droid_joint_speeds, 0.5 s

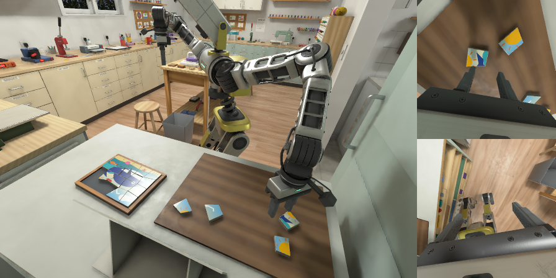R joints 135 49 -98 121 -51 98 -107, 298 -167 296, 0 0 -100, 0 -100 0, 110. L joints 58 135 -100 91 -64 58 45, 16 657 57, 1 0 -100, 99 15 1, 48. Torso joints 402. Base. Camera 306 934 510, -21 -81 -55, -97 22 4

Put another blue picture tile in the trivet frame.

[0.00, 0.00, 0.00, 0.01, 0.00, 0.00, 0.00, 0.00, 0.10, 0.01, -0.11, -0.18, 0.03, 0.04, -0.16, 0.56, 0.002, 0.000, 0.000, 0.000]
